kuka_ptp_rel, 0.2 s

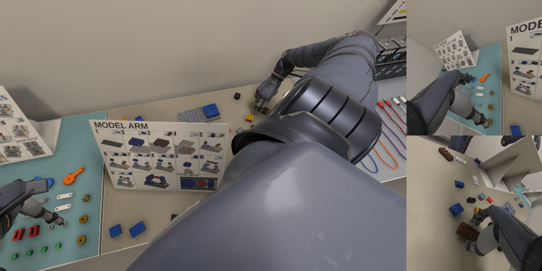R joints 6 80 -52 51 142 -78 -146, 238 -621 35, 0 0 -100, 0 100 0, 46, tips 15 16 124, 24 77 125, 6 77 125, -10 40 66, -21 39 59. L joints 17 25 -21 144 16 -115 36, 404 177 249, 0 0 -100, -100 0 0, 96, tips 15 12 123, 21 -106 124, 4 -106 125, -13 -107 122, -28 -104 102. Torso joints 834. Base. Head -46 62. Camera 95 -47 687, 33 -34 -88, -72 -69 0

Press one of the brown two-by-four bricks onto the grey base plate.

R: PTP_REL {A1 0.88, A2 -2.08, A3 0.17, A4 -2.38, A5 -1.47, A6 -0.52, A7 -0.39}
R: GRIP(45.9)
L: PTP_REL {A1 -0.04, A2 0.02, A3 0.05, A4 0.00, A5 0.03, A6 0.04, A7 -0.02}
